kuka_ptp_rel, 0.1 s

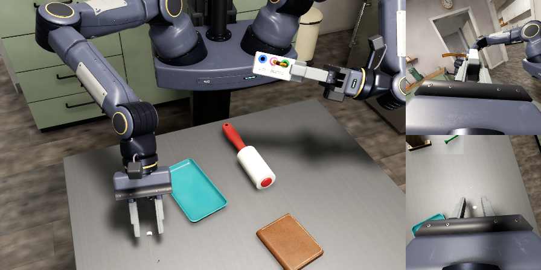R joints 42 65 59 80 81 -48 41, 680 -291 47, 57 0 -82, 1 -100 0, 36. L joints 11 51 9 78 63 97 26, 502 43 278, -29 -94 16, -86 18 -48, 26. Torso joints 539. Camera 1110 -258 710, -71 13 -69, 17 99 1

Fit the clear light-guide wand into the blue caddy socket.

R: PTP_REL {A1 -0.38, A2 0.37, A3 -0.28, A4 -0.63, A5 -0.23, A6 -0.06, A7 0.38}
L: GRIP(0.0)
